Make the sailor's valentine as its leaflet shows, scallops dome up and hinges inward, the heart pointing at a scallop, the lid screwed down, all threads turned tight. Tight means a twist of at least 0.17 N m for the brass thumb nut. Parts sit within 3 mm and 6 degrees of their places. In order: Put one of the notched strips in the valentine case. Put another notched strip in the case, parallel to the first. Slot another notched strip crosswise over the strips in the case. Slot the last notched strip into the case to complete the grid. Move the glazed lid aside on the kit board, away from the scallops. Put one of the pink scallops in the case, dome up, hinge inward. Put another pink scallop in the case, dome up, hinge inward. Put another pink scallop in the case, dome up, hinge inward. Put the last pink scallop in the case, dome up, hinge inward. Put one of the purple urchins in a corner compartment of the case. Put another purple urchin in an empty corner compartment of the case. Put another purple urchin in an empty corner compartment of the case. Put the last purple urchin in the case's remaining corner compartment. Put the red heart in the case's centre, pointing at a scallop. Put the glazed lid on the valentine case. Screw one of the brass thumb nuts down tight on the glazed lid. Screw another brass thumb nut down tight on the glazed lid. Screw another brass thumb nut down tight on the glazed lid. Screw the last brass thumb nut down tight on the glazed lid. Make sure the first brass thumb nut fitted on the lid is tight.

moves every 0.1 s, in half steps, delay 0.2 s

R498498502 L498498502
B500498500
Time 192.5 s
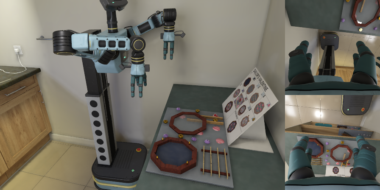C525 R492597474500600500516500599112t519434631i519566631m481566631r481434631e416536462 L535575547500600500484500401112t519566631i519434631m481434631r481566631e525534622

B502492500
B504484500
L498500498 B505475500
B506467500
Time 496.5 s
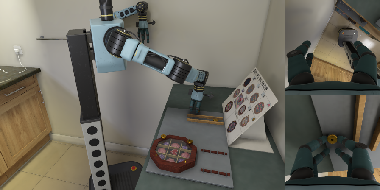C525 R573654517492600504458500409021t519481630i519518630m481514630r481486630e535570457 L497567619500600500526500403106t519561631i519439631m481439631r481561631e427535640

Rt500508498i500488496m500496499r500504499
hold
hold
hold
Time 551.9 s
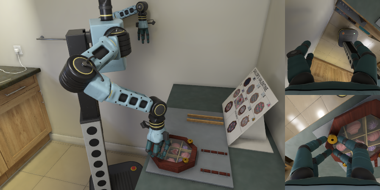C525 R512644412506600494562501578025t518479631i519520631m481509628r481490627e449547396 L497567619500600500526500403106t519561631i519439631m481439631r481561631e428535640

R500500520502364500500m500509502r500492502
R496500522502364500500m500506502r500494502
R494500521500364500500t501500500
R490498519500364500500
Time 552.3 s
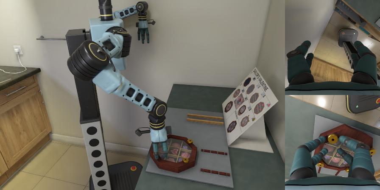C525 R513645415508600501486500599031t518476631i519524631m481521630r481479630e460536392 L497567619500600500526500403106t519561631i519439631m481439631r481561631e428535640

R485500516500364500500e530476497
R481500512500364500500m500501500e528480499
R481500508500362500500e526482499
R478500504500362500500e524482500
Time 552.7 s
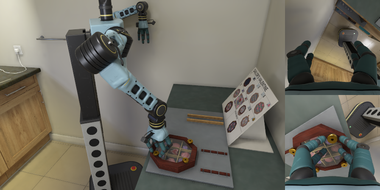C525 R511645419505600506418500557031t519476631i519524631m481523631r481477631e467531391 L497567619500600500526500403106t519561631i519439631m481439631r481561631e428535640

R478498500502364500500e524484502
R480500496502364500500e518486500
R479500492500364500500
R483500490500364500500
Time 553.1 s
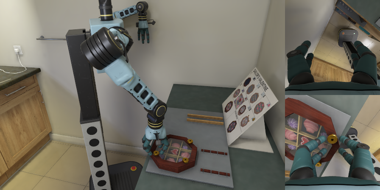C525 R508645419499600508402500479031t519476631i519524631m481524631r481476631e471528391 L497567619500600500526500403106t519561631i519439631m481439631r481561631e428535640

R484498485500364500500
R488498483500364500500
R492500481500362500500e514490501
R496500480500362500500e512494501
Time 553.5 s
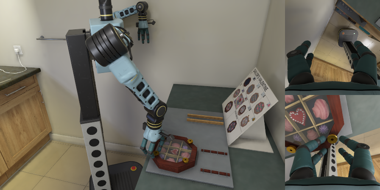C525 R505644417493600505448500414031t519476631i519524631m481524631r481476631e475525391 L497567619500600500526500403106t519561631i519439631m481439631r481561631e428535640

R500500480500364500500e512494501
R502500480500364500500e516492502
R506500481500364500500e514492503
R511500485500364500500
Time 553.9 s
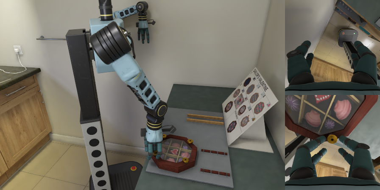C525 R505645414492600498528500404031t519476631i519524631m481524631r481476631e477524392 L497567619500600500526500403106t519561631i519439631m481439631r481561631e428535640

R515498486500364500500
R517498490500364500500
R517498492500364500500
R518500498500364500500e514494503
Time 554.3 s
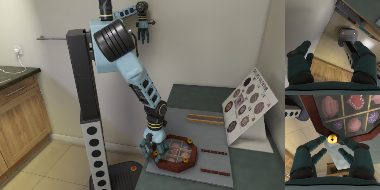C525 R507645411496600493589500454031t519476631i519524631m481524631r481476631e480523392 L497567619500600500526500403106t519561631i519439631m481439631r481561631e428535640

R518500502500372500500e510494501
R512500503500408500500e508498501
hold
hold
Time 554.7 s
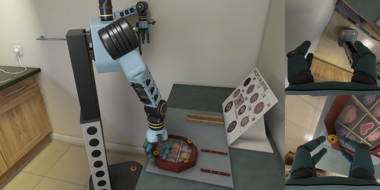C525 R510645411502600492595500531031t519476631i519524631m481524631r481476631e483521393 L497567619500600500526500403106t519561631i519439631m481439631r481561631e428535640

hold
hold
R498500500500502500500t500510500i500490500m500495500r500505500
R498500500500504500500
R498500500500506500500t500504500i500495500m500495500r500505500
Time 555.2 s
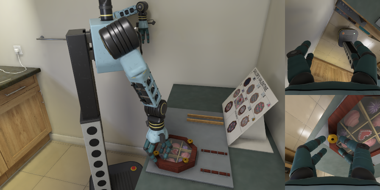C525 R511645411503600492590501543031t519477631i519524631m481524631r481477631e483521393 L497567619500600500526500403106t519561631i519439631m481439631r481561631e428535640

R498498500500506500500t500498500i500501500m500495500r500505500
R498500500500510500500m500495500r500505500
R496500500500516500500t500504499i500493498m500496499r500504499
R494500499500530500500t500511497i500484495m500489496r500511496
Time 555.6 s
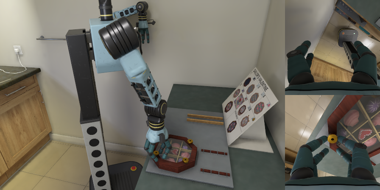C525 R511644411503600492592501540024t519480631i519520632m481517631r481483631e483521393 L497567619500600500526500403106t519561631i519439631m481439631r481561631e428535640

R490498499500548500500t500516494i500477490m500482491r500517491
R486498499500582500500t500516493i500476489m500483491r500517491
R482498502500612500500t500516494i500475489m500488494r500512494
R480498504500632500500
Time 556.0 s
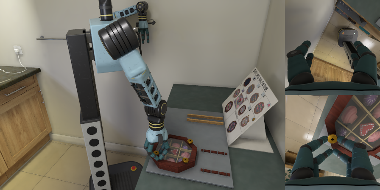C525 R510645410501600492598501521019t519483631i519518631m481506627r481494627e483521393 L497567619499600500526500403106t519561631i519439631m481439631r481561631e428535640

R479498508500638500500
R481498512500640500500r500510495e478508496
R483498516500642500500
R488498517500642500500
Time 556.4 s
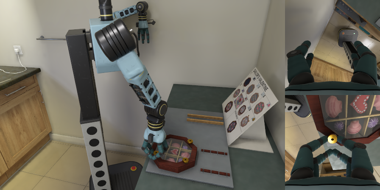C525 R506645411495600493585501447018t519483631i519517631m481506627r481494627e481522392 L497567619500600500526500403106t519561631i519439631m481439631r481561631e428535640

R492498519500640500500
R496498520500640500500
R500500522500640500500e482512498
R504498522500642500500e478512498
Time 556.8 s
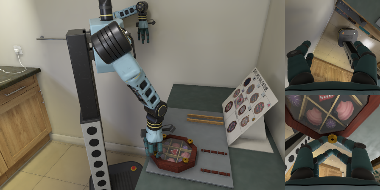C525 R505645414492600498526501404018t519483631i519517631m481506627r481494627e478524392 L497567619500600500526500403106t519561631i519439631m481439631r481561631e428535640

R508498519500642500500e478512498
R512498517500640500500e480510498
R515498513500640500500e482512500
R517498508500640500500e480512500
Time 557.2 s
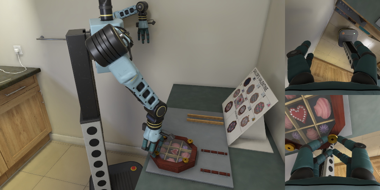C525 R505645418494600506437501423018t519483631i519518631m481506627r481494627e474526391 L497567619500600500526500403106t519561631i519439631m481439631r481561631e428535640

R519498506500642500500e478514500
R518498502500642500500e476516500
R520498496500642500500e474520501
R517498492500640500500e472520501
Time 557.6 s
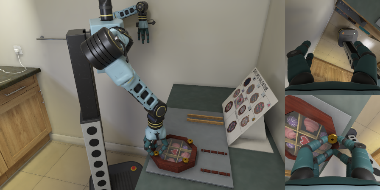C525 R509645419500600508400500496018t519483631i519518631m481506627r481494627e471528391 L497567619499600500526500403106t519561631i519439631m481439631r481561631e428535640

R515498488498640500500e470522501
R513498487498640500500e468522501
R508498483500642500500e464524504
R504498481500642500500e464530506
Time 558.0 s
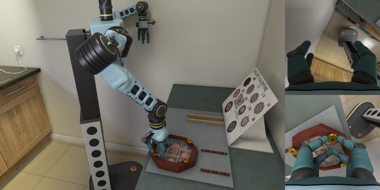C525 R512645418506600505430500572018t519483631i519518631m481506627r481494627e466531391 L497567619500600500526500403106t519561631i519439631m481439631r481561631e428535640

R502498480500642500500e460532506
R496498480500642500500e463536508
R492498481500638500500e461536512
R490498485500628500500e463536512
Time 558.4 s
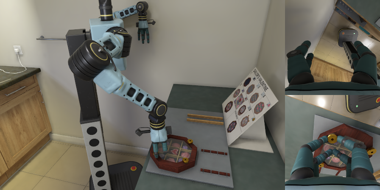C525 R513645414508600499508500600018t519483631i519517631m481506627r481494627e460536392 L497567619499600500526500403106t519561631i519439631m481439631r481561631e428535640

R489498487500614500500e457538514
R489498489500596500500e437568530
R491498495500562500500e445562530
Re466544521
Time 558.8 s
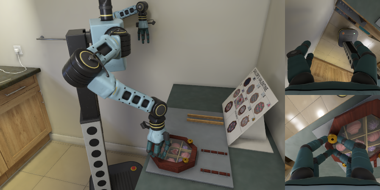C525 R512645411505600494574500568018t519483631i519517631m481506627r481494627e453542393 L497567619499600500526500403106t519561631i519439631m481439631r481561631e428535640

R498498502
hold
hold
R500498502500496500500t500510496i500484494m500493497r500506497
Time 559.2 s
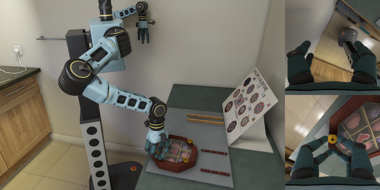C525 R511645411504600493585500552018t519483631i519517631m481506627r481494627e446550397 L497567619500600500526500403106t519561631i519439631m481439631r481561631e428535640

R500498504500486500500t500503499i500496499m500498499r500502499
R505498508500448500500t500499500i500502500m500501500r500498500
R509498511500406500500t500497500i500504500m500504500r500497500
R512498515500376500500t500494500i500506500m500509501r500491501e536458480
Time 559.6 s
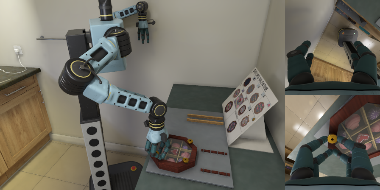C525 R511645411504600493583500556020t519482631i519518631m481506627r481494627e447550397 L497567619500600500526500403106t519561631i519439631m481439631r481561631e428535640

R510498515500366500500t500494500m500512503r500488503e560438474
R506500518500364500500t500497500i500503500m500512503r500488503e572428477
R500502520502364500500m500509502r500491502
R496502522502364500500t500501500m500506501r500494501
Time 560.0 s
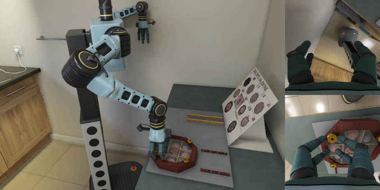C525 R513644414508600497526501597032t519475631i519524632m481516629r481484629e453542394 L497567619500600500526500403106t519561631i519439631m481439631r481561631e428535640

R492500521500364500500r500497501
R488498519500364500500m500502501r500498501
R485498516500364500500e532480499
R483500512500364500500e528482499
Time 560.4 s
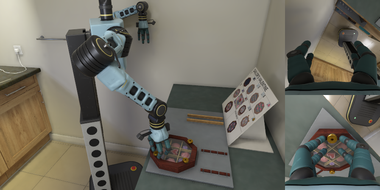C525 R513645417507600504447500585032t519476631i519524632m481523630r481477630e464533391 L497567619500600500526500403106t519561631i519439631m481439631r481561631e427535640

R481500508500364500500e524484500
R478500504500364500500e524480500
R478498500502364500500e522484502
R480500496502364500500e518486500
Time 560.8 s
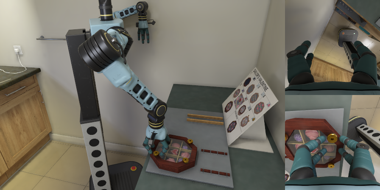C525 R510645419502600508402500520032t519476631i519524632m481524631r481476631e469529391 L497567619500600500526500403106t519561631i519439631m481439631r481561631e428535640

R479500492500362500500
R483500488500362500500
R484500485500362500500
R488498483500364500500
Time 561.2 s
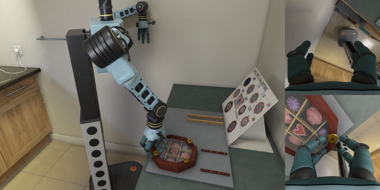C525 R506645419495600507419500442032t519476631i519524632m481524631r481476631e473527391 L497567619500600500526500403106t519561631i519439631m481439631r481561631e428535640

R492498481500364500500
R496498480500364500500e514494503
R500500480500364500500e510494501
R502500482502364500500e508494501
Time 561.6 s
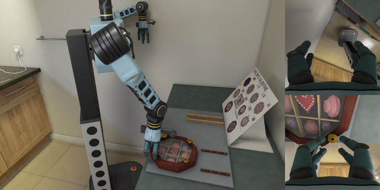C525 R504644416492600501487500401032t519476631i519524632m481524631r481476631e477524392 L497567619500600500526500403106t519561631i519439631m481439631r481561631e428535640

R506500481502364500500
R510500483500364500500
R515500486500364500500
R517500490500364500500
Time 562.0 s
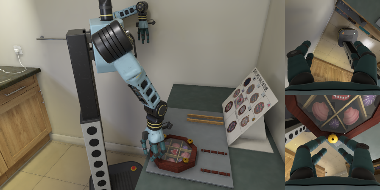C525 R505645412493600495564501423032t519476631i519524632m481524631r481476631e478523392 L497567619500600500526500403106t519561631i519439631m481439631r481561631e428535640

R518498494500364500500
R518498498500364500500
R518498500500370500500e512494503
R512500503500408500500
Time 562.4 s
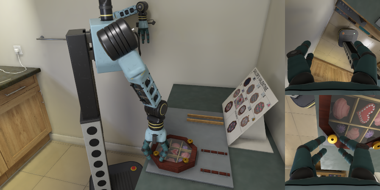C525 R509645411499600492600501494032t519476631i519524632m481524631r481476631e482522393 L497567619500600500526500403106t519561631i519439631m481439631r481561631e428535640

R506500501
hold
hold
hold
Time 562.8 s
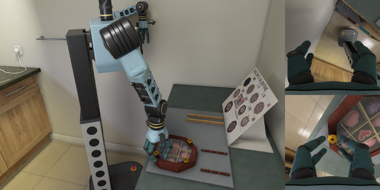C525 R511645411503600492590501543032t519476631i519524632m481524631r481476631e484521393 L497567619500600500526500403106t519561631i519439631m481439631r481561631e428535640

Rt500505500i500494500m500495500r500510500
R498500498500504500500
R498500498500506500500t500505500i500494500m500495500r500505500
R498500498500508500500t500505500i500494500m500495500r500503500
R498500500500510498500t500501500i500499500m500495500r500502500
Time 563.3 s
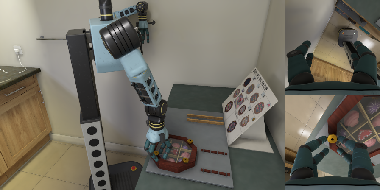C525 R511645411503600492591501542023t519480631i519520632m481520631r481484631e484521393 L497567619500600500526500403106t519561631i519439631m481439631r481561631e428535640

R496500498500516498500t500505498i500490496m500492497r500508497
R494500499500530500500t500511495i500482492m500485493r500516493
R492500497500548500500t500515493i500476489m500481490r500520490
R486498499500580500500i500477490m500486493
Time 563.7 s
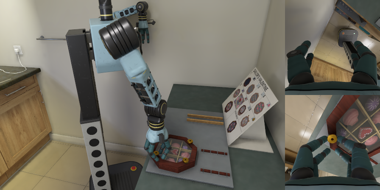C525 R511645411503600492594500535020t519482631i519518631m481513630r481489630e483521393 L497567619500600500526500403106t519561631i519439631m481439631r481561631e428535640

R482498500500610500500t500515495i500477490m500489495
R478498504500632500500r500511495
R479498508500640500500e480508496
R481498512500642500500e478508496
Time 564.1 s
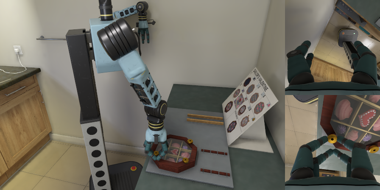C525 R508645410498600492599500486018t519483630i519517631m481507627r481496627e482522393 L497567619499600500526500403106t519561631i519439631m481439631r481561631e428535640

R483498516500642500500e478506496
R488498517500640500500e482508498
R492498521500640500500
R496498520500640500500
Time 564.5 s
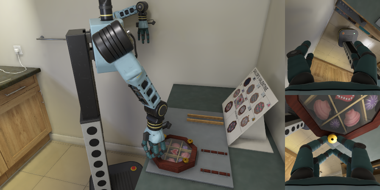C525 R505645412493600496555500416018t519483631i519517631m481507627r481496627e479523392 L497567619499600500526500403106t519561631i519439631m481439631r481561631e428535640

R500498522500642500500
R504498520500642500500
R510498519500640500500e480510498
R512498517500640500500e476512498
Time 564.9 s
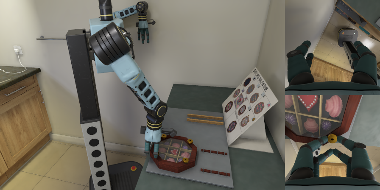C525 R505645416492600502474500403018t519483631i519517631m481507627r481496627e477525392 L497567619500600500526500403106t519561631i519439631m481439631r481561631e428535640

R515498513500640500500e476512498
R517498508500642500500e476510498
R519498506498642500500e478512498
R520498500498640500500e474514499
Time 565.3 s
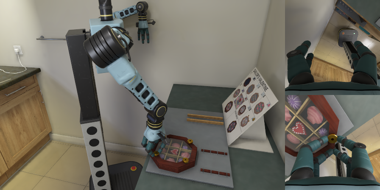C525 R507645419496600508411500455018t519483631i519517631m481507627r481496627e473526391 L497567619500600500526500403106t519561631i519439631m481439631r481561631e428535640

R520498496498640500500
R517498492500640500500
R515498488500642500500
R513498485500642500500e464520502
